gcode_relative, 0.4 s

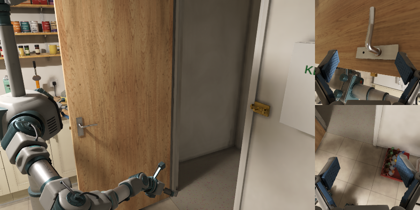R 569 -242 1014, 71 39 -59, 49 -87 1, 96. L 122 748 1059, 80 -33 -50, 24 -58 78, 96. Base. Camera 254 -1085 1735, 28 90 -33, 95 -30 0

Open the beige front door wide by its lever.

M2
